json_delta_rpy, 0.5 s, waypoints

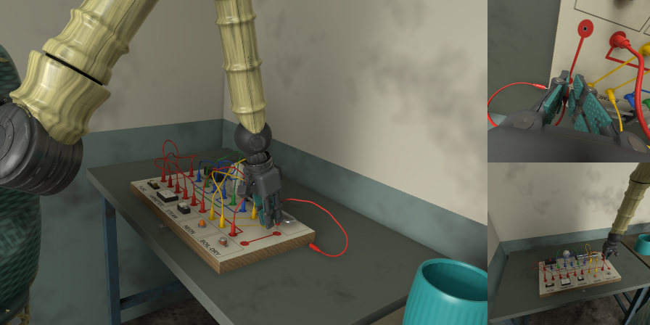R 551 -453 85, 27 -15 -95, 48 87 0, 11. Base. Camera -362 -818 566, 85 42 -33, 46 -89 5

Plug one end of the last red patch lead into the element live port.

{"arm": {"position": {"x": 3.0, "y": -1.9, "z": -16.2}, "rotation": {"roll": 0.3, "pitch": 0.1, "yaw": 0.2}, "grip": 0.00}}
